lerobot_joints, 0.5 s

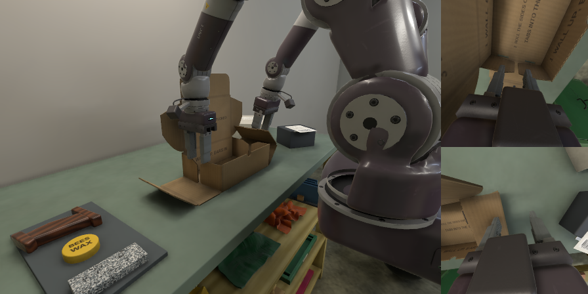R joints 1 12 20 111 0 22 1, 457 -195 97, 27 0 -96, -2 -100 0, 63. L joints -9 21 21 95 0 42 -80, 459 123 84, 2 0 -100, -100 -1 -2, 42. Torso joints 673. Base. Camera 38 517 285, 62 -72 -30, -76 -65 -2
{"right_j1.pos": 0.7, "right_j2.pos": 11.8, "right_j3.pos": 20.1, "right_j4.pos": 110.9, "right_j5.pos": -0.2, "right_j6.pos": 21.5, "right_j7.pos": 0.6, "right_grip.pos": 67, "left_j1.pos": -9.2, "left_j2.pos": 21.0, "left_j3.pos": 20.6, "left_j4.pos": 94.9, "left_j5.pos": -0.1, "left_j6.pos": 42.5, "left_j7.pos": -80.0, "left_grip.pos": 44, "t1.pos": 673.0, "forward.pos": 0.0, "left.pos": 0.0, "turn_left.pos": 0.0}

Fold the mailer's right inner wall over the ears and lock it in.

{"right_j1.pos": -0.9, "right_j2.pos": 11.4, "right_j3.pos": 24.8, "right_j4.pos": 107.7, "right_j5.pos": 32.4, "right_j6.pos": 23.3, "right_j7.pos": -28.4, "right_grip.pos": 75, "left_j1.pos": -9.1, "left_j2.pos": 21.5, "left_j3.pos": 20.8, "left_j4.pos": 94.8, "left_j5.pos": 0.1, "left_j6.pos": 42.3, "left_j7.pos": -80.3, "left_grip.pos": 45, "t1.pos": 672.4, "forward.pos": 0.1, "left.pos": 0.1, "turn_left.pos": 0.0}
